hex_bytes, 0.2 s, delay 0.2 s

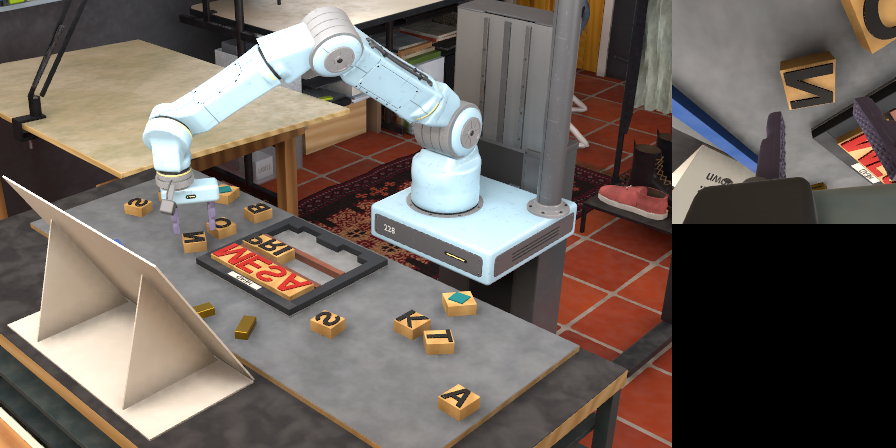R -305 789 1553, 0 100 0, 97 0 22, 55. Base. Camera 855, -1 45 89, 100 1 0

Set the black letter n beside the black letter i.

816811874800800800CB3800800800
